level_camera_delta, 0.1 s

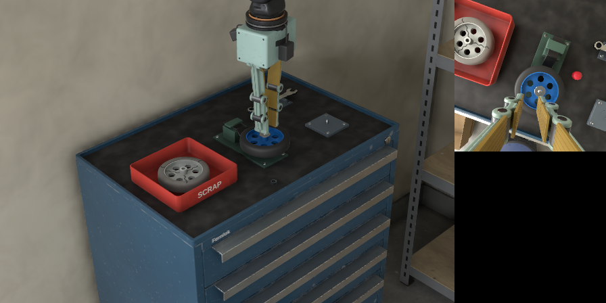R 62 883 1515, -1 100 0, 59 0 81, 28. Camera 1001, -2 54 84, 100 3 0

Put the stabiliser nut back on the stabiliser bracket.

R504498468499462499495
